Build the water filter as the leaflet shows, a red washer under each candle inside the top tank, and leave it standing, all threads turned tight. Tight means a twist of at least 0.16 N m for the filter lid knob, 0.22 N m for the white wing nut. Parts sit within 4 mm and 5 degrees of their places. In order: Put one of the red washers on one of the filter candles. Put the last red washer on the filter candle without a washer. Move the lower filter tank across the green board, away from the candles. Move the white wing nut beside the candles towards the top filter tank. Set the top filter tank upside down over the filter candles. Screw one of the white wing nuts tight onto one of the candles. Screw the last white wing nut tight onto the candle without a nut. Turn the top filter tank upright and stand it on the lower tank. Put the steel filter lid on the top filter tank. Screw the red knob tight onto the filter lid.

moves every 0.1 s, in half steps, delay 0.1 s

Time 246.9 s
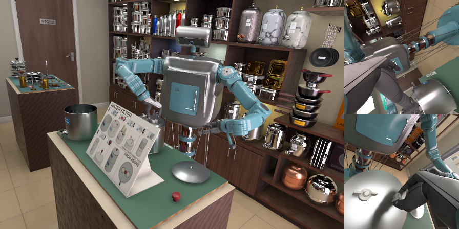C519 R485609531499600500600501505009t515530624i516563625m506545563e433550587 L548609511413537531465497406071t516512623i515395624m506456574e621588528

R503498499499564497500i501493498
Rt501510498i501492498
R502498496501504498500t502508498i501493498
hold
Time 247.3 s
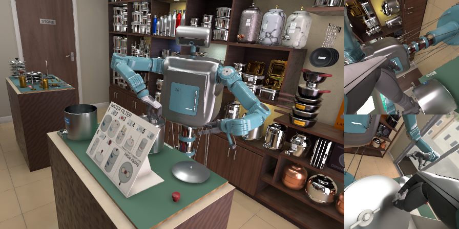C519 R485609531500600500595500468009t514530625i516563625m506545563e425544595 L548609511413537531465497406071t516512623i515395624m506456574e621588528

Rt502511497i501492498
Rt501512497i501491498
Rt502514496i502489497
Rt502515496i502488496m500501499
Ri502488496
R502496501t500507498i500494498m500499500
R500492500t499500500i500501500m500499501
R500490500500494500500t500499500i500501500
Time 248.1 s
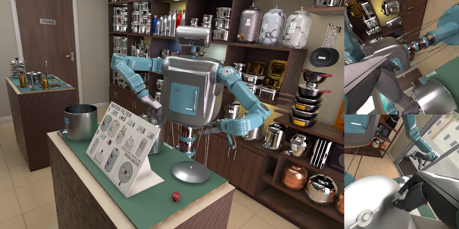C519 R485609531501600500595499468009t515530624i516562625m506545563e425545595 L548609511413537531465497406071t516512623i515395624m506456574e621588528

R501490498499484502500t500498500i500502500
R502492501499458502500t501498500i500502500
R500490500500428500500t500496500i500504500
R499490502502402501500t501495500i500506500m500499505
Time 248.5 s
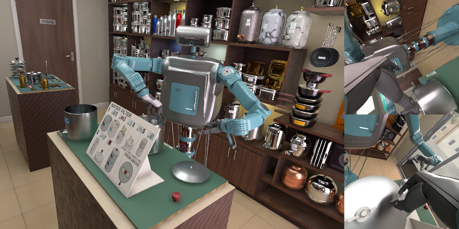C519 R485607531500600499598500482012t514527625i516565625m507544563e427546593 L548609511413537531465497406071t516512623i515395624m506456574e621588528

R500488500502386501500m500500506
R502488501500380500500m500500506
R501490503499378502500i499501500m500500506
R499494502499378502500
